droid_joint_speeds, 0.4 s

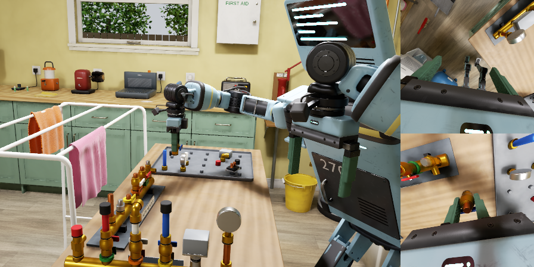R joints 99 89 -61 101 -88 100 50, 405 -550 164, -1 0 -100, -61 -79 0, 30. L joints 133 39 -72 96 -75 116 -118, 487 209 323, 0 0 -100, 0 -100 0, 110. Torso joints 385. Base. Camera 984 629 556, -49 -84 -25, -87 50 4

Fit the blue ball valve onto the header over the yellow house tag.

[0.27, -0.69, -0.03, -0.38, -0.20, 0.28, 0.27, 0.84, -0.01, 0.00, 0.00, 0.00, 0.00, 0.00, 0.00, 0.00, 0.002, 0.000, 0.000, 0.000]
